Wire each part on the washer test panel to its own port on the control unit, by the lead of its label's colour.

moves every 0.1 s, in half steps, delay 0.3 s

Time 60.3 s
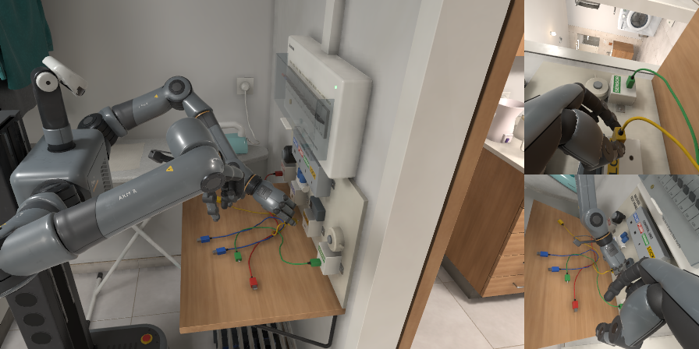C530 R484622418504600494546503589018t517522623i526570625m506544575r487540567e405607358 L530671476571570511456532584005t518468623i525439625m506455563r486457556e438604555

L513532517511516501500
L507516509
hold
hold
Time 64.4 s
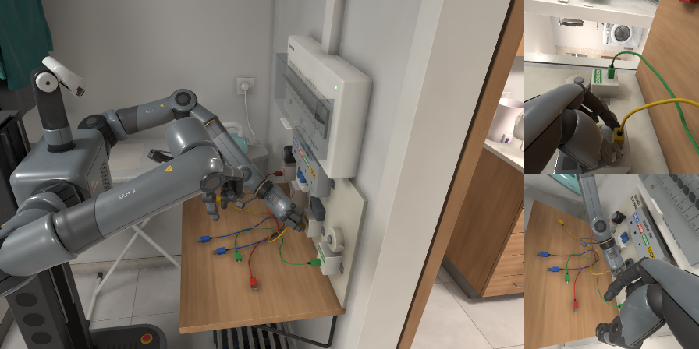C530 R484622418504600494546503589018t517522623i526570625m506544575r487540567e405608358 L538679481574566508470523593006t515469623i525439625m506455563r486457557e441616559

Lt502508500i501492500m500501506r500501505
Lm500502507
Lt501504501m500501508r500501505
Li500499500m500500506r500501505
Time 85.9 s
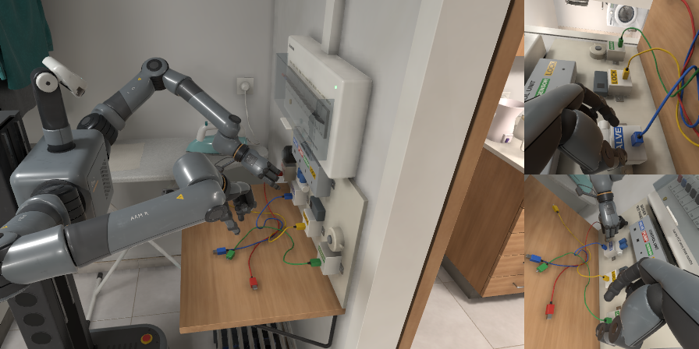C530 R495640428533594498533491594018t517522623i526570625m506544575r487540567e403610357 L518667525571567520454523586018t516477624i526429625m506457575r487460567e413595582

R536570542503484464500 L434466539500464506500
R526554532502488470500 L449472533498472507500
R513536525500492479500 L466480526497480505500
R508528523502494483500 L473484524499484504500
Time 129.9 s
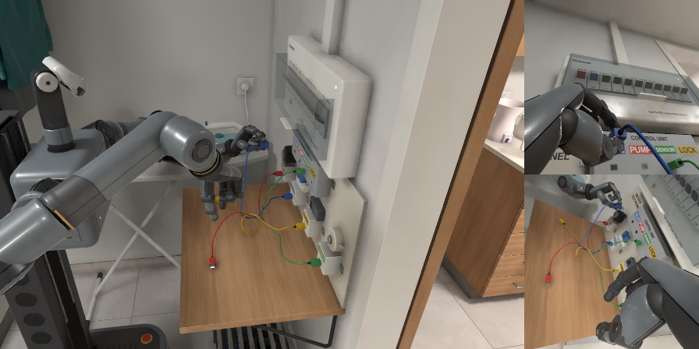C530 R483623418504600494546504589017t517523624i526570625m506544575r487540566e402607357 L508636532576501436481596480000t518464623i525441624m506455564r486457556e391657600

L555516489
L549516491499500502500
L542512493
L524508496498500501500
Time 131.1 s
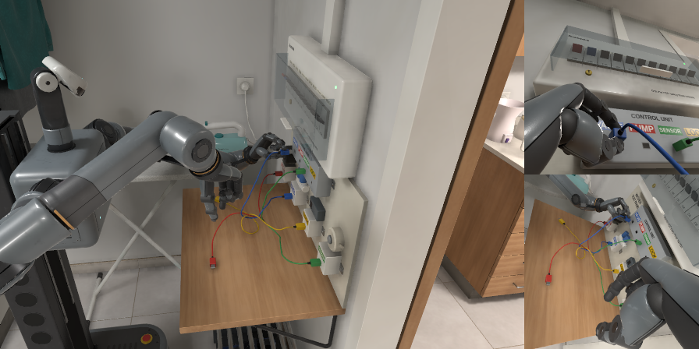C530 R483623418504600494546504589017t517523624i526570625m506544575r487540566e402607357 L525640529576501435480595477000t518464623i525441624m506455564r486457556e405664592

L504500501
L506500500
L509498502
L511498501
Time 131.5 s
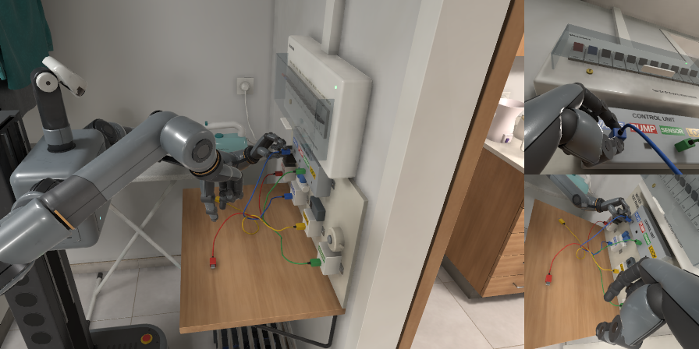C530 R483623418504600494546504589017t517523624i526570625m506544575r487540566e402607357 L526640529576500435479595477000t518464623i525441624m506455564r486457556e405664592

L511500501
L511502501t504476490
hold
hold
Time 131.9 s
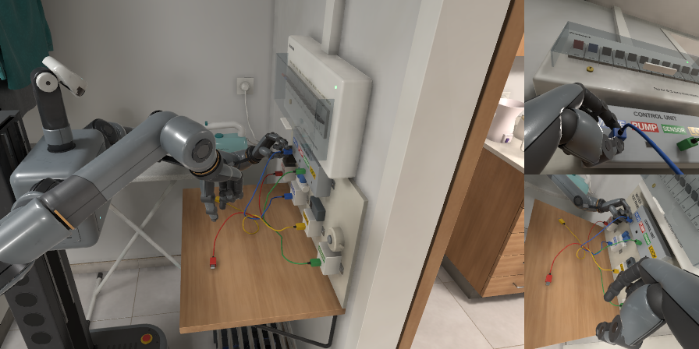C530 R483623418504600494546504589017t517523624i526570625m506544575r487540566e402607357 L528640529576500435479595477000t518464623i525441624m506455564r486457556e407664591

hold
hold
L513504501
L521506500
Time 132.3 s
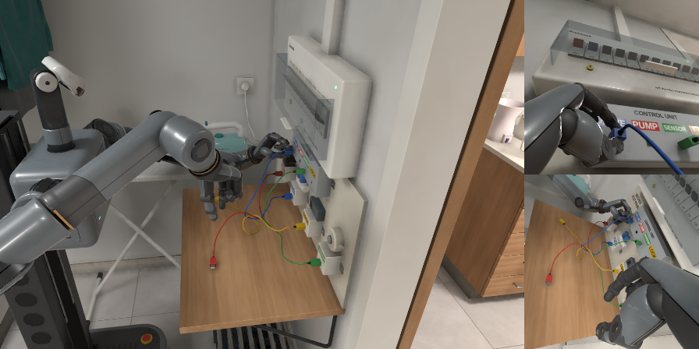C530 R483623418504600494546504589017t517523624i526570625m506544575r487540566e402607357 L529640529576500435480595477000t517464623i525441624m506455564r486457556e408664590

L525508501
L527510501
L525510499
L522510498t502476490i498523489
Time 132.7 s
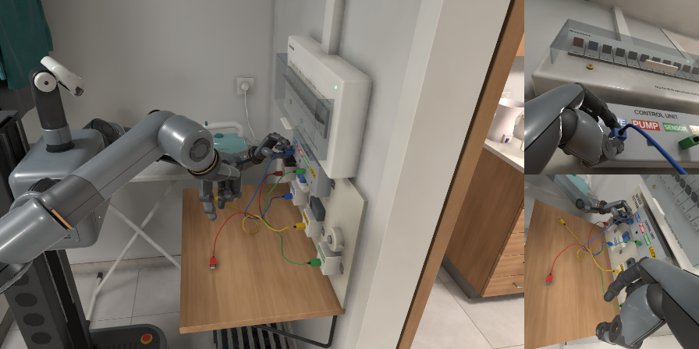C530 R483622418504600494546504589017t517523624i526570625m506544575r487540566e402607357 L529640529576500435480595477000t518464623i525441624m506455564r486457556e409664590

R508504498
L520510499e508494498
L510504499
L502500501
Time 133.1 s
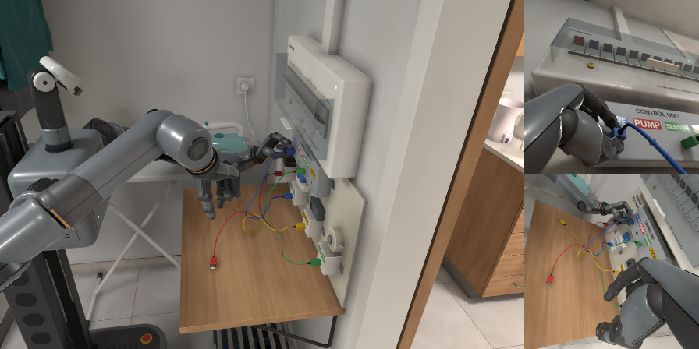C530 R482622418505600494546504589017t517523624i526570625m506544575r487540566e402607357 L530640530576499435480595476000t517464623i525441624m506455564r486457556e410664589

L502500501
R504502501 L502500501501498502500
L502500501
hold
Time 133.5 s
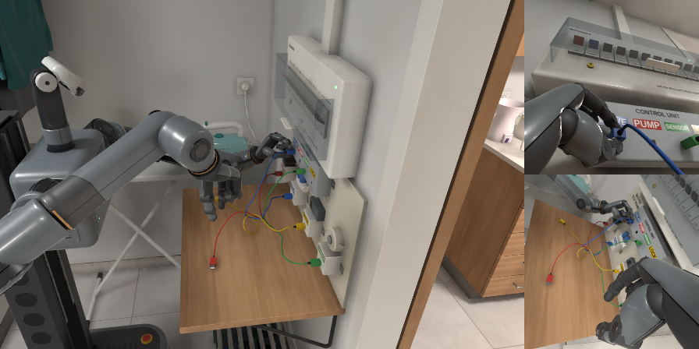C530 R483623418504600494546504589017t517523624i526570625m506544575r487540566e402607357 L530640529576500435480595476000t516464623i525442624m506455564r486457556e409663590

Lt503481493i498517493
Lt501494498i499506498
Lt500501500i500499500
Lt500501500i500499500
Lt500501500i500498500
Lt500501500i500498500
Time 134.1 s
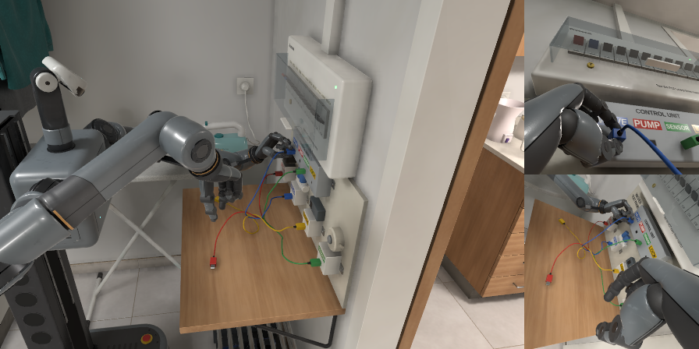C530 R483623418504600494546504589017t517523624i526570625m506544575r487540566e402607357 L530640530576501435479595476001t516465623i525441624m506455564r486457556e409663590

R500498500 Lt500507500i500494500m500500502r500501502
Lt501511500i501488500m500501505r500501505
Li501491500m500502507r500501505
Li500496500m500501507r500501505
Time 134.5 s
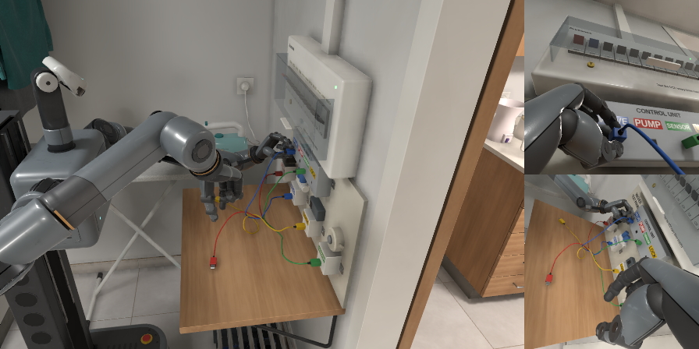C530 R483623418504600494546504589017t517523624i526570625m506544575r487540566e402607357 L531640530576501436479595476004t515467623i525438624m506455564r486457556e409663590

Lm500500506r500501505
Lr500501505
R501504504499502498500 L497500503
R515528519495512495500 L478500512m500500501
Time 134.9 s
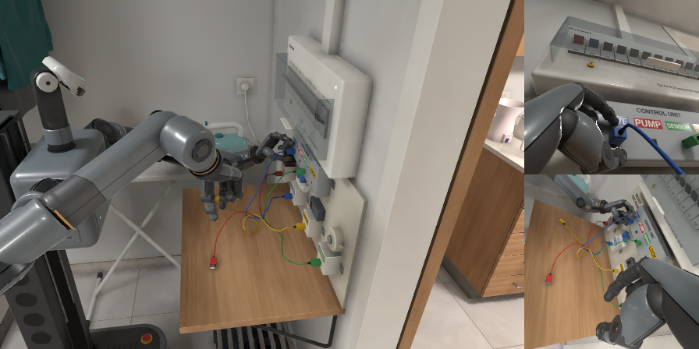C530 R483623418504600494546504589017t517523624i526570625m506544575r487540566e402607357 L531640530576501436479595476017t516477623i526429624m506457571r487459562e409663590

R531552537489524491500 L456500522m500500501
R536562548486530487500 L434498533
R537564550484530486500 L423496538
R536564548484530486500 L442494524510502508500e442458537
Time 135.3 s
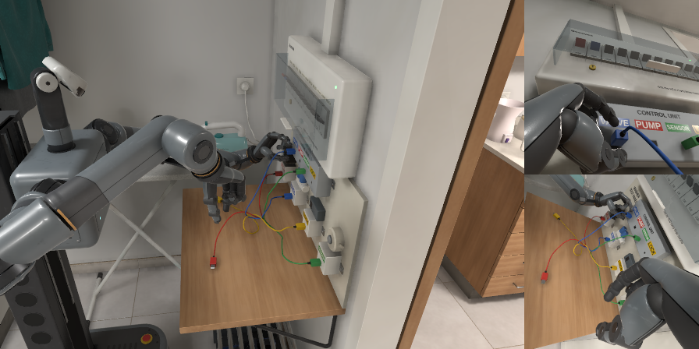C530 R486627421506599491552505585017t517523624i526570625m506544575r487540566e402607358 L527640531577501436479595477018t516478623i526430624m506456574r487459566e407663591

R534564547485530483500 L472494506523504515500e466446528
R526564549487530483500 L492494494530504519500e481446520
R516564552488532485500 L498494492532504520500e488446516
R504560553486532485500e554460547 L498494494532504520500e491444513
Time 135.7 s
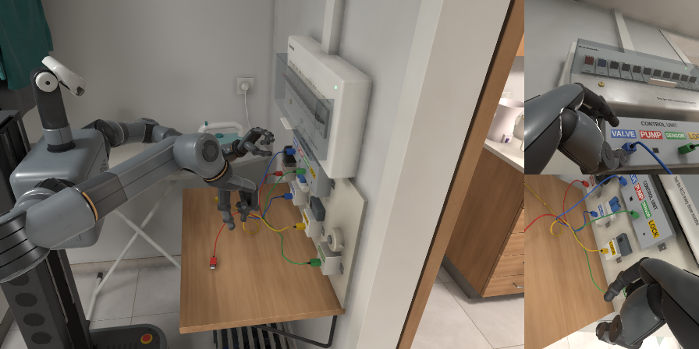C530 R494640431511597476571509570017t517523624i526570625m506544575r487540566e408602361 L514640537576508435475595482018t516478623i526430624m506456575r487459566e393658599

R494556554486530485500 L497494497531504521500
R482550557488528485500 L496492499531504521500
R474550555488530485500 L492494500532504520500
R463548556486530485500 L486492508533502522500
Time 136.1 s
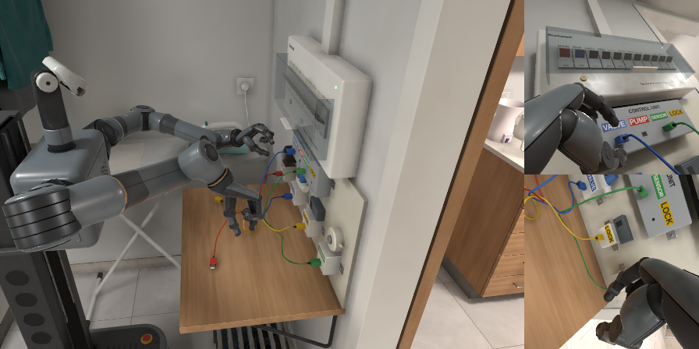C530 R497654441513592463586508550017t517523624i526570625m506544575r487540566e419594369 L514640535571534438460592505018t516478623i526430624m506456575r487459566e390646603

R456546558486530485500e563466609 L480490518531502523500
R449544557488530487500e557472623 L477488523531502521500
R446542559488530487500 L475490523531502523500
R446542559486532487500 L471486524531502523500
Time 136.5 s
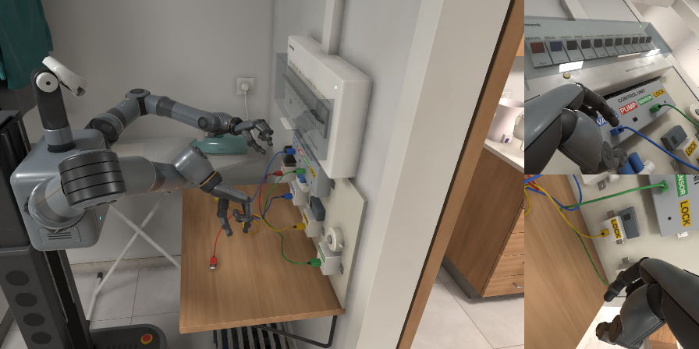C530 R490665453513585450596503529017t517523624i526570625m506544575r487540566e434586386 L511639537562558448447580527018t516478623i526430624m506456575r487459566e388630604

R449546556486532487500 L466484526531504523500
R456552545486530487500 L453480532531504523500
R465560532486530487500e520538617 L440478537529504523500
R479564514487528489500e504532607 L433474537530504525500
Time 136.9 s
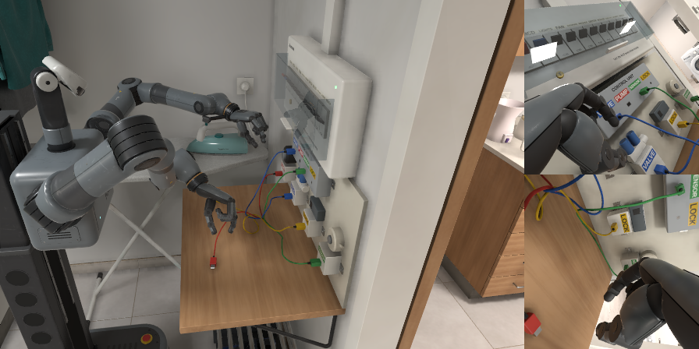C530 R479674465508578438600494505017t517523624i526570625m506544575r487540566e445583415 L504637542550578463435562544018t516478623i526430624m506456575r487459566e383620603

R493562498489522491500e500530583 L433474537528504526500
R500538494494512493500e502522543 L430472540526506526500
R501514496e501508512 L424470542524508527500
L418468541524508527500
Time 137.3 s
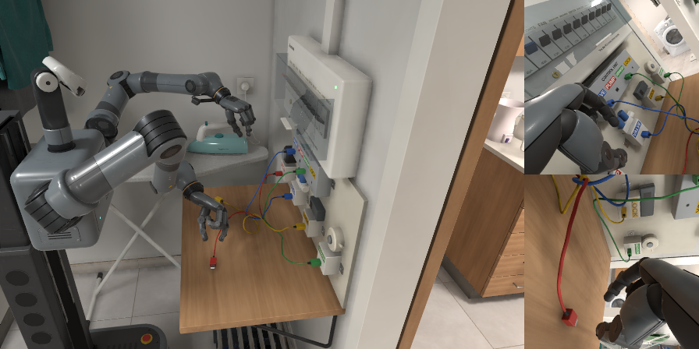C530 R472687470500571429598484485017t517523624i526570625m506544575r487540566e449590441 L491633551534592481427538557018t516478623i526430624m506456575r487459566e376613602

L414466542522508527500
L418468541520508526500
L429474536517506522500
L460484521510504514500
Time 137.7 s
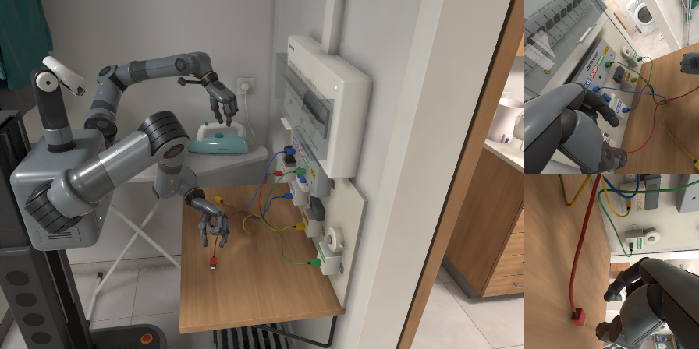C530 R472690469499569428597482482017t517523624i526570625m506544575r487540566e449593447 L473627561515599498426513566018t516478623i526430624m506456575r487459566e368608600

L489494505
hold
L502502499
R499504498
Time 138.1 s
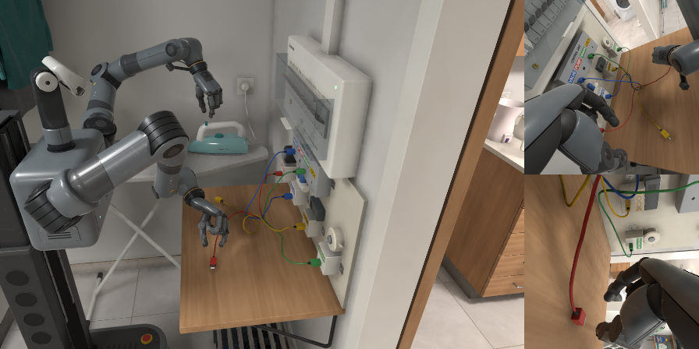C530 R472690469499570428597482482017t517523624i526570625m506544575r487540566e450593447 L460622567502600507428497569018t516478623i526430624m506456575r487459566e363606598

R500520484509502502500
R502536470515500502500
R505540472513500501500
R502536483508500500500
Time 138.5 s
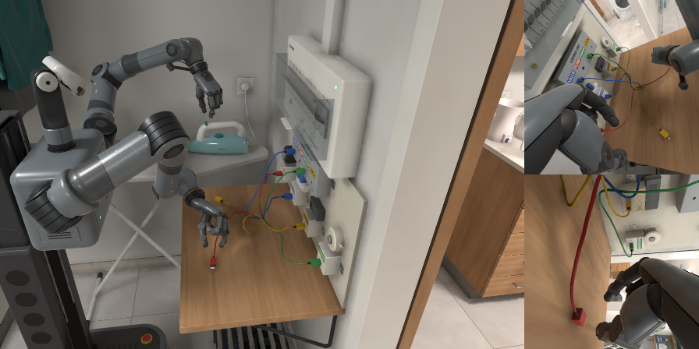C530 R472691469499570429597482482017t517523624i526570625m506544575r487540566e450593447 L460622567502600507428497569018t516478623i526430624m506456575r487459566e363606599

R500530494
R498522501
R498512501
hold
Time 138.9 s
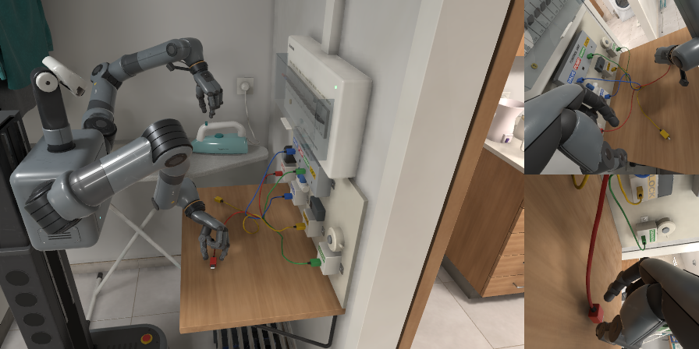C530 R473699464498576435597485480017t517523624i526570625m506544575r487540566e452596442 L460622567502600507428497569018t516478623i526430624m506456575r487459566e363606599

hold
hold
R502502499t500505500i499496500
Rt500507500i499494500
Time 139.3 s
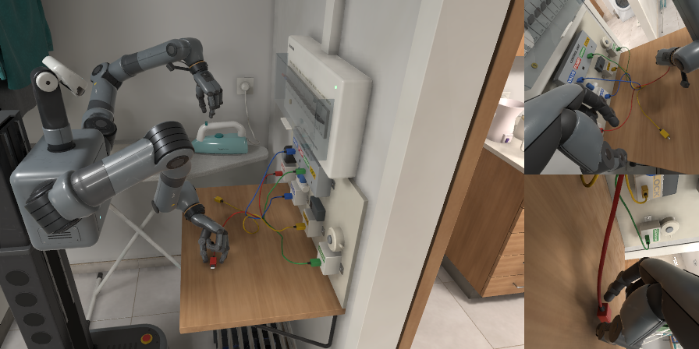C530 R473701464498576435597485480017t516523624i526570625m506544575r487540566e453598443 L460622567502600507428497569018t516478623i526430624m506456575r487459566e363606599

R500502500i500494500
Rt501505500i500493500
Rt501505500i500494500
Ri499493500
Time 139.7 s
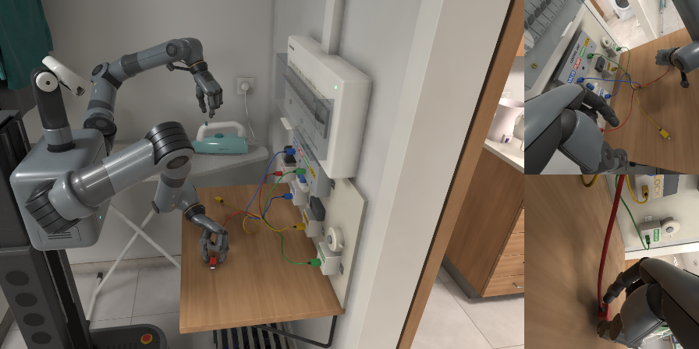C530 R473702464498576435597485480011t516527624i525566625m506544575r487540566e453598443 L460622567502600507428497569018t516478623i526430624m506456575r487459566e363606599

Rt501504499i500493498
R498500501t502513496i499484494m500500498r500500498
R497484513t502523492i498476489m500500497r500500497
R499462527500498500500t502520493i498481492
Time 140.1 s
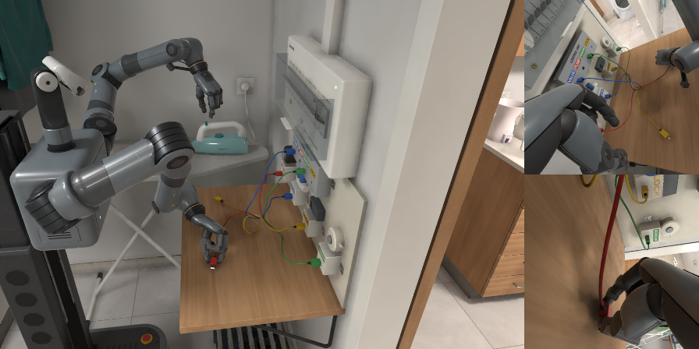C530 R473702464499576435597484480006t517530624i525562626m506544575r487540566e453598443 L460622567502600507428497569018t516478623i526430624m506456575r487459566e363606599

R507446533501488498500t503512497i499489496m500500497r500500497
R515440531501474498500m500500497r500500497e476456490
R521436530501468498500t506511497m500500497
R523434529501466496500m500500497r500500497
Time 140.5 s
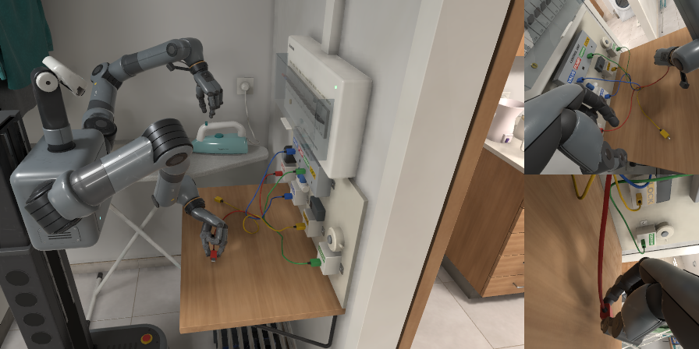C530 R473696468500576435597484482003t513532623i525559625m506544572r487540564e452596443 L460623567502600507428497569018t516478623i526430624m506456575r487459566e363606599

R524436529501464496500m500500497
R526438528501464496500t504514495i499486494m500500497r500501497
R529440529501464496500t504517494i499484493m500500497
R529442531501464496500t504520493i498481492m500500497r500501498e475468463
